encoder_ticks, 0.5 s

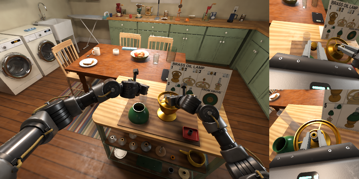R joints 31 22 -23 95 -32 -55 -129, 699 -213 178, 81 17 -57, 21 -98 1, 23. L joints 64 11 -68 82 -30 -48 -97, 717 -39 250, 76 -39 -53, -45 -89 0, 20. Torso joints 820. Camera 134 2 724, 76 2 -65, 2 -100 0
2400,2299,1786,3133,1687,1422,580,23,2774,2177,1275,2983,1701,1498,940,20,820

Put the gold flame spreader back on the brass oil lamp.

2400,2300,1787,3135,1685,1421,581,50,2774,2177,1275,2982,1701,1498,940,13,820
